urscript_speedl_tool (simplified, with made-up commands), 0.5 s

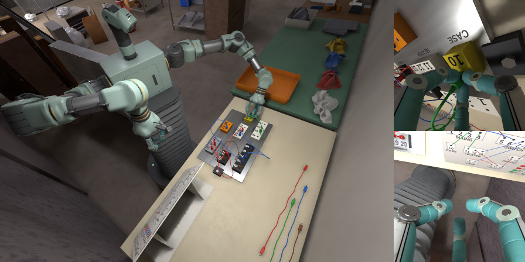R -214 546 365, 0 100 0, -81 0 -58, 23, tips 0 -19 146, 17 9 147, -17 10 147. L 260 888 747, -32 81 -50, 46 59 66, 9, tips 0 13 145, 12 -2 143, -12 -1 143. Base. Camera 947, -8 80 59, 99 10 0

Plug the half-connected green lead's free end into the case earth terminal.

right: speedl(in_tool([0.000, 0.000, 0.000, 0.00, 0.00, 0.00]), a=5)
right: rq_move(214)
right: set_thumb([0.000, 0.000, 0.000])
right: set_index([0.000, 0.000, 0.000])
right: set_middle([0.000, 0.000, 0.000])
left: speedl(in_tool([0.001, -0.026, -0.082, -0.01, 0.17, 0.25]), a=5)
left: rq_move(232)
left: set_thumb([0.000, 0.010, 0.000])
left: set_index([0.006, -0.004, 0.001])
left: set_middle([-0.006, -0.004, 0.001])
set_base([0.000, 0.000, 0.000])
